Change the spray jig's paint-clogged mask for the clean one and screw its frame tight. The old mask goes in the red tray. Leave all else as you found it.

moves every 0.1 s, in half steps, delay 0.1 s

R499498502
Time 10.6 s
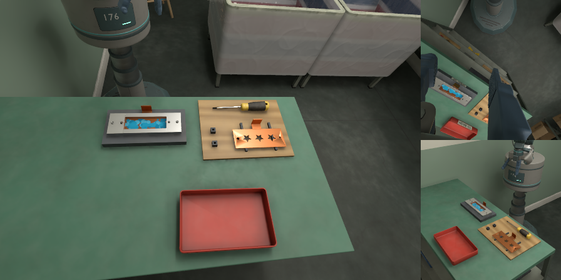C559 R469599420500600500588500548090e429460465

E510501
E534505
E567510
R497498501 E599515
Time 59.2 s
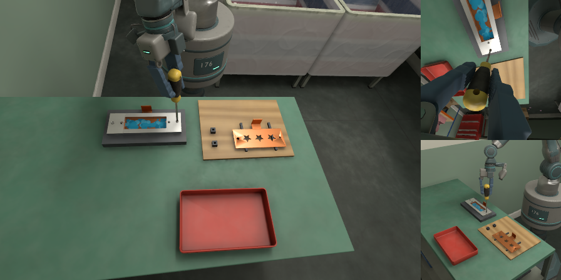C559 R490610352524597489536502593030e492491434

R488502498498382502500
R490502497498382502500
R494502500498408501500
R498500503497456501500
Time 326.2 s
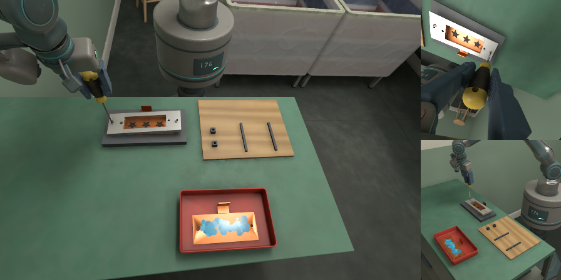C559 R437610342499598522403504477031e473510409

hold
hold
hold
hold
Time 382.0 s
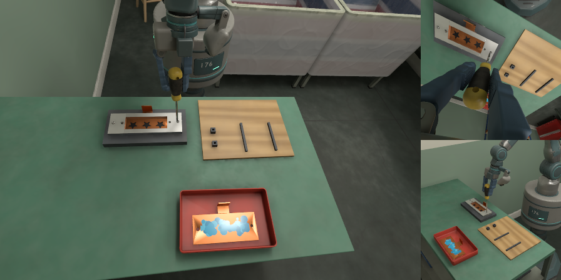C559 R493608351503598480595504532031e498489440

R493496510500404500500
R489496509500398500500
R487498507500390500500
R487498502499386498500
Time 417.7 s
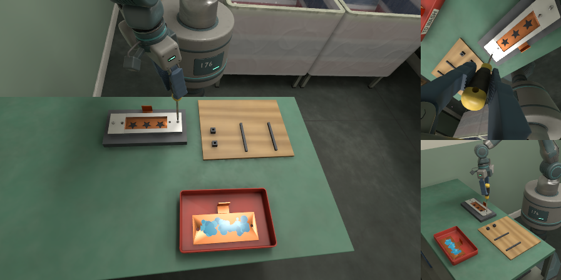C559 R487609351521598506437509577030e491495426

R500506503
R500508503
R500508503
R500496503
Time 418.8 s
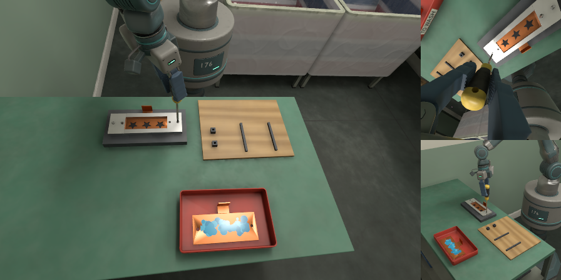C559 R487611351521598505437509577030e490496425

R513504518497592503500
R517504518499614502500
R519504511503616499500
R518504504506610497500
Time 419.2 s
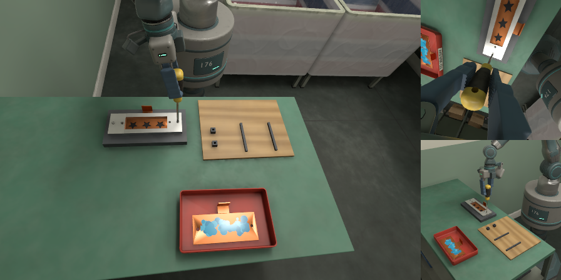C559 R489611353518598488500513599030e493491434

R518504500506604497500
R516504499503600497500
R514504497503594496500
R512504496502590496500
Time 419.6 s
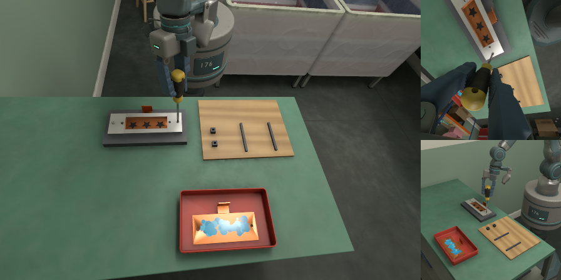C559 R492611352505598478569512571030e497489440

R510504492503590497500
R508504491500592496500
R507504490500594496500
R505504489499598496500
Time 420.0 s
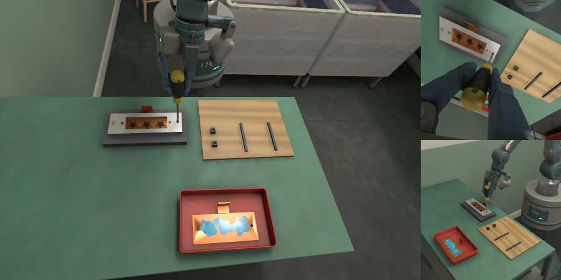C559 R494611350490598480599512512030e500490438

R501504488498602496500
R496504486497610496500
R494502487497616497500
R490502487496618498500
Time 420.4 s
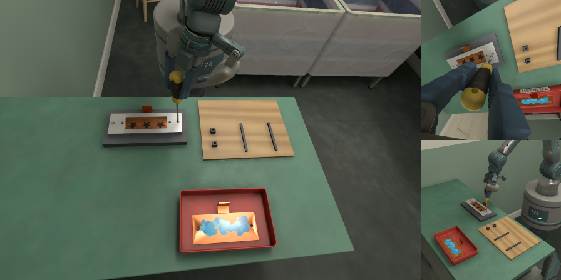C559 R493611347480598493578512439030e503493430

R486502491494618500500
R485502494494618501500
R484502498495618502500
R482502501495620503500
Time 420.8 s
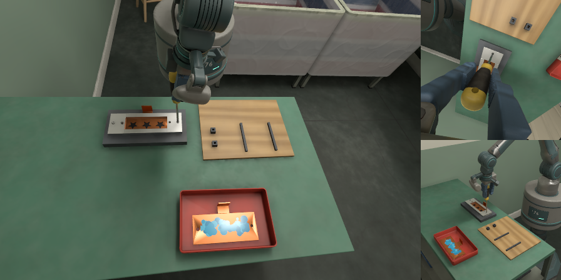C559 R491611345482598511503512401030e502498420

R484502505496610504500
R489502505497580505500
R496502505496554505500
R497502507496544505500
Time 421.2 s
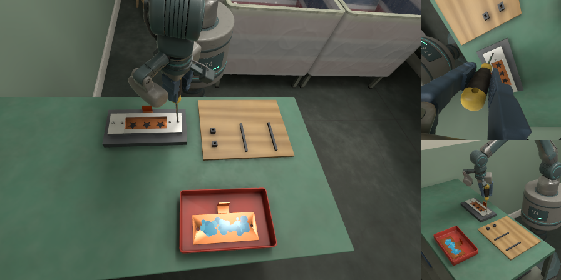C559 R488611345493598521440512421030e498501415

R499502506498542504500
R498502504500542503500
R499502504499538501500
R499502504499524502500
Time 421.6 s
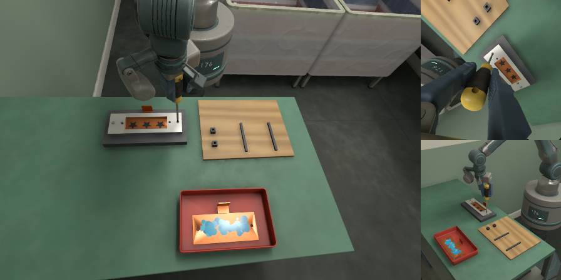C559 R488611346498598522420511442030e496502415

hold
hold
R501500503499492502500
R503498502498484499500
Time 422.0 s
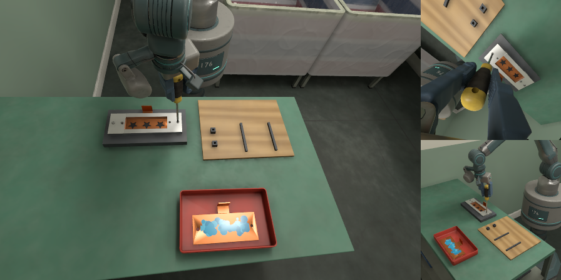C559 R487611346498598522417511446030e496501415

R502492504
R503488502500490500500
R507488500500460500500
R513494500500424500500
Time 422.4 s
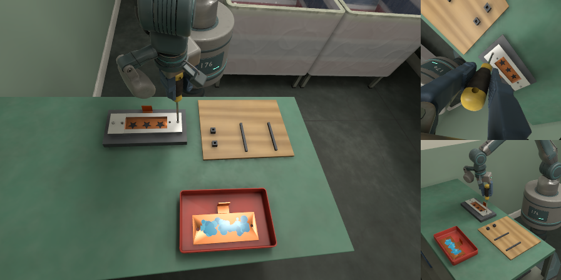C559 R488610346496598521424511436030e496501416

R516496501500400500500
R514496502500388500500
R512496503499384498500
R512498508500384498500
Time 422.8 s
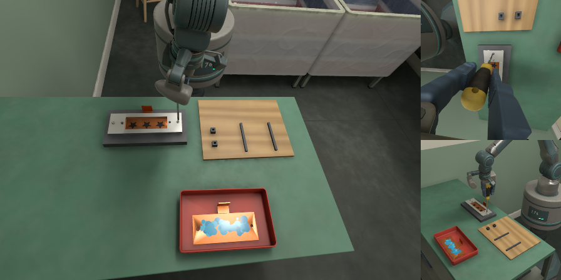C559 R491610346482598512490511401030e501499419

R510496510500384498500
R509496513500384498500
R506496514500384500500
R506498515500386500500
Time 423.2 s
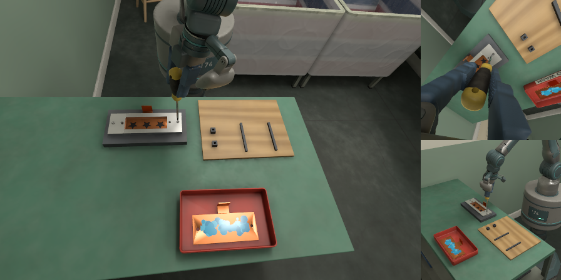C559 R493610348479598494570510429030e503493429

R502498516502392499500
R498496514502396499500
R497496513499402498500
R497496512500406498500
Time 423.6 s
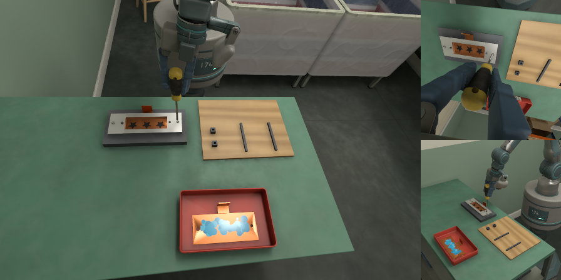C559 R493610350490598481599510501030e501490438

R495498509500410500500
R493498508500410500500
R492496507500410500500
R491496506500406500500
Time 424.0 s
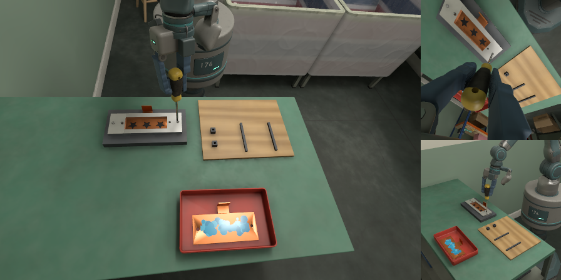C559 R492610352505598479577510564030e497489440

R490498504500402500500
R489498502500398500500
R489496500500390500500
R490496500498384500500
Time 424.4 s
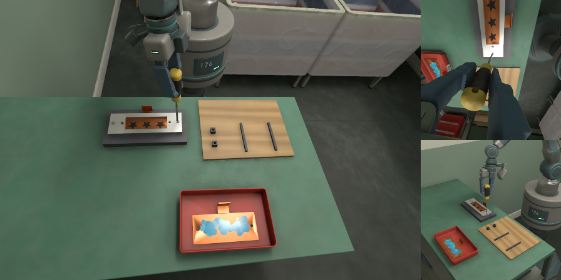C559 R489610352518598488513510599030e494490436

R490498498498384500500
R492498498500398500500
R496500500500442500500
R500502503498482499500
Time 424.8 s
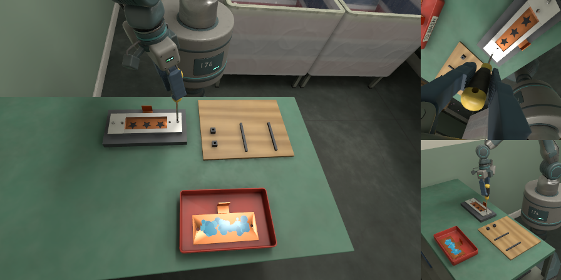C559 R487610351521598504440510579030e491495427

R501502506
R500504503
hold
hold
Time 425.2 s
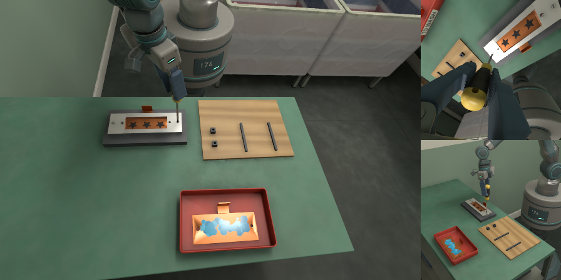C559 R487611351522598504438511577030e490495426

hold
R508502509502548501500
R514502517502596501500
R518504516499616502500
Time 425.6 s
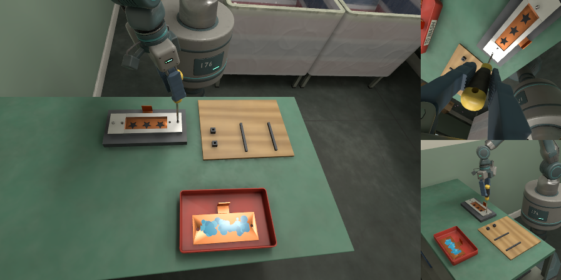C559 R488611352521598499456510589031e491494427

R498496499500478500500
hold
R490498493
hold
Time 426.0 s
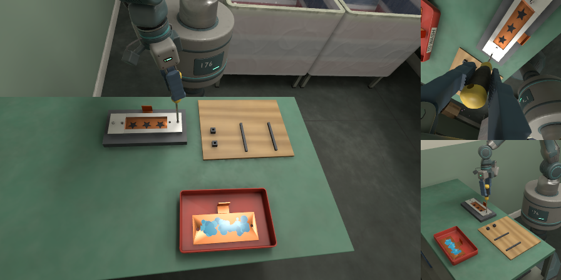C559 R488611352521598500456510589031e491494429

hold
R503482504
R504466505501504498500
R521460515501516498500
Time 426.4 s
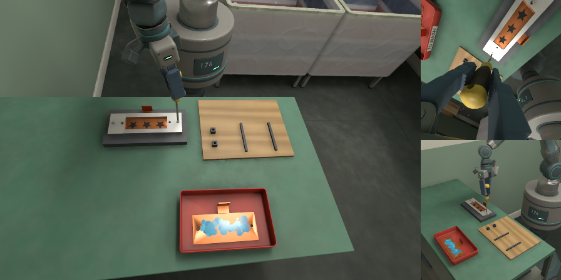C559 R488609352521598499457510589031e491493430

R545464531501526503500
R572476540496526518500
R590490545493520536500
R595504543489512547500
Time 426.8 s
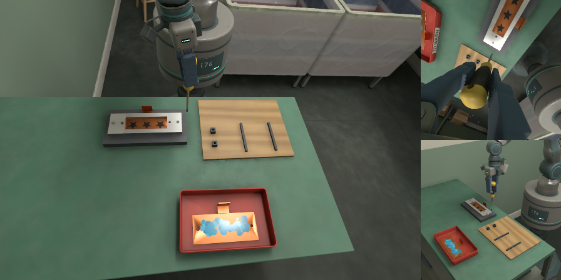C559 R499603358512599495472509596031e497489440

R591512537490508551500
R585520531490506551500
R582526527489504553500
R580534528489504553500
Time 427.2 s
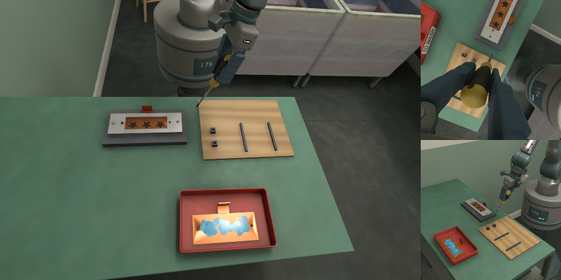C559 R519607366473595487474506596031e509487446

R578538527487504552500
R572542525487504553500
R566546526490504553500
R560552524490506553500
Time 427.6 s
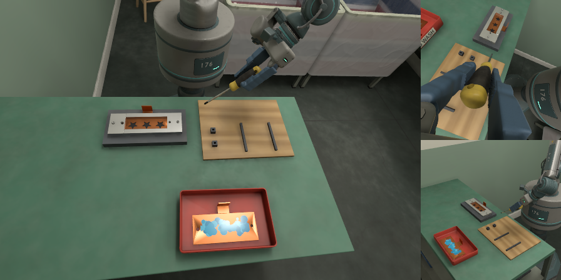C559 R536616371437575481475504597031e531496434

R557556521490506553500
R551558519491504553500
R543562519492504549500
R527568516494502538500
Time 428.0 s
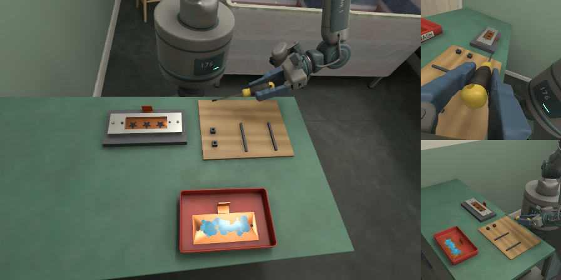C559 R549629376412542480478501598031e560519423

R513570509495502525500
R504560503498500512500
R500544502
R496530501500500498500
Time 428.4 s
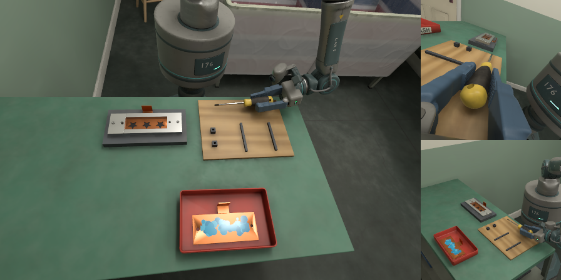C559 R552643377406526480479500598031e575542418

R496520501
hold
R498500500500500500521
hold
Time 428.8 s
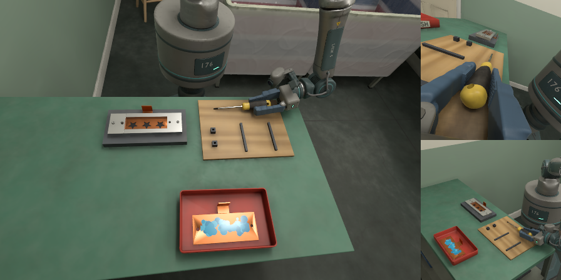C559 R552647377406527480479500598031e577546417

hold
hold
hold
hold
hold
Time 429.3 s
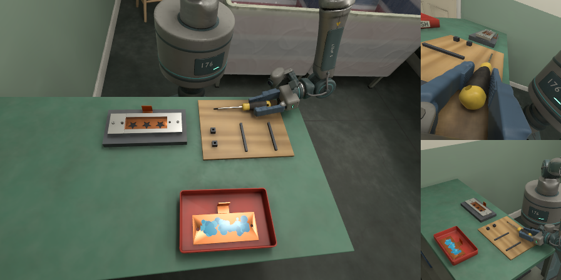C559 R552647377406527480479500598043e577546417

hold
hold
hold
hold
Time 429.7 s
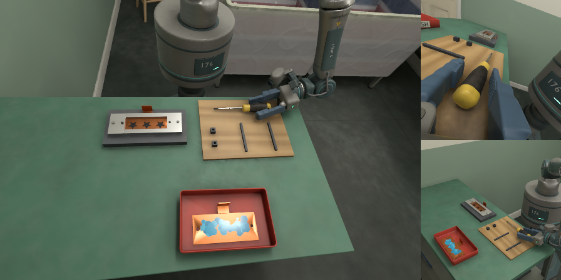C559 R552647377406527480479500598052e577546417

hold
R496498499
hold
R496498501
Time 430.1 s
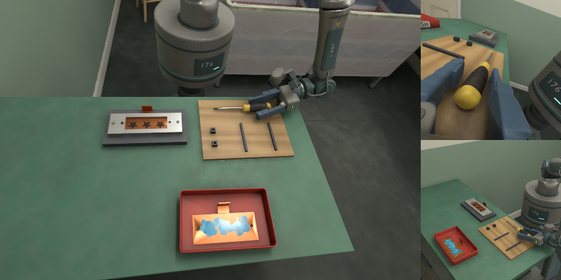C559 R552647377406527480479500598052e577546417

hold
hold
R497484503
R497468505
R497448505
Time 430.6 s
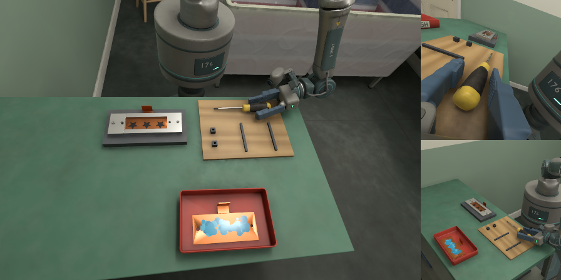C559 R551646377406526480479500598052e576545417

R498434502500500498506
R502426500502500492500
R506430501503502484513
R512444503503502476500
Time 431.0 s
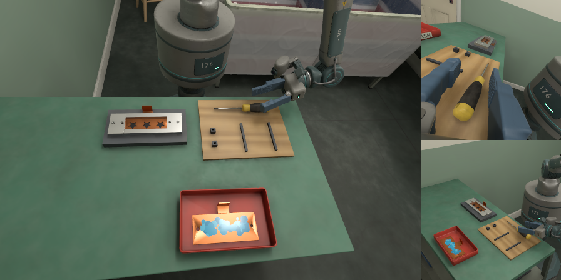C559 R552633378407529480479500598058e572533421

R516460503506500471509
R518468503506500469500
R518470504506500469510
R518470504506500469500
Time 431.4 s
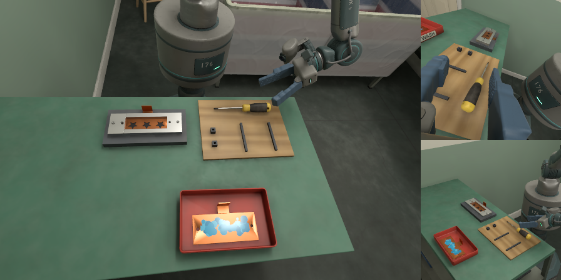C559 R555623378414548482479501598076e562519426

R518470504506500469504
R514476503505502475500
R508482502504502482500
R504490499
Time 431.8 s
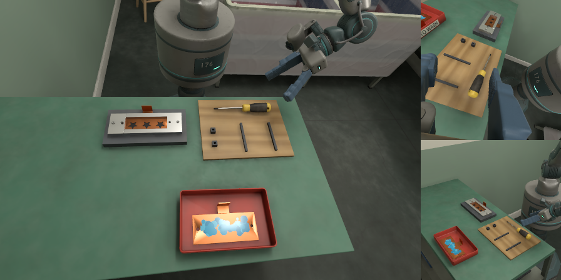C559 R559618379427567484479501598090e553508431

hold
hold
R498498502
hold
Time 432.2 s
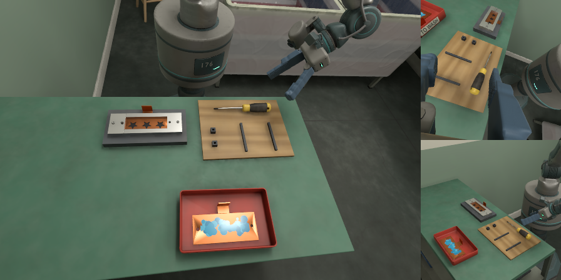C559 R560617379429569485480500598090e552507432

hold
hold
hold
hold
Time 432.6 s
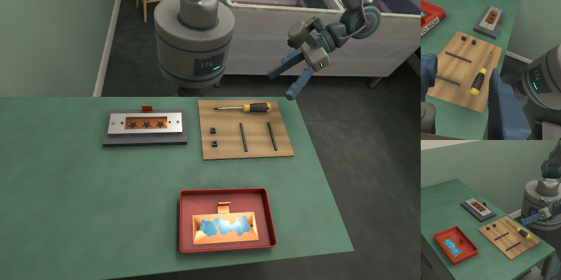C559 R560617379429569485480501598090e552507432

hold
hold
hold
hold
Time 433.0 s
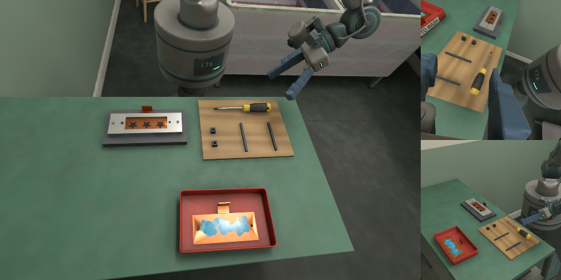C559 R560617379429569485480501598090e552507432

done
